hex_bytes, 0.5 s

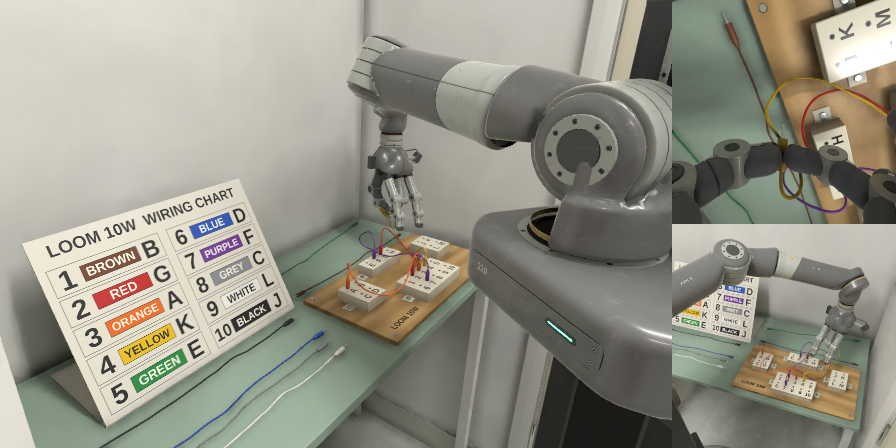R 137 447 1164, -2 100 -8, 50 -6 -87, 1, tips 0 -14 158, 30 94 176, 0 10 161, -30 95 176. Base. Camera 562, 0 38 92, 100 -1 0

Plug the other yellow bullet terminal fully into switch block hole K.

8CD8F07E58B95ABBB5FFF8007F480D80080080080081A819800800800800800800
